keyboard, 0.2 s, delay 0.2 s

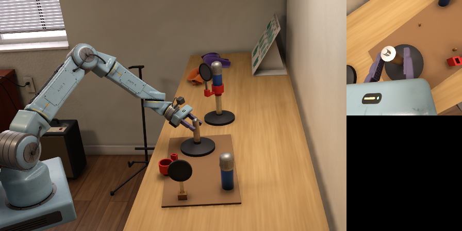R 3 739 1418, 74 48 -47, -53 0 -85, 43. Base. Camera 851, -4 43 90, 100 10 0

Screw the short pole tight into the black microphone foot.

> r2 i6 q1 j10
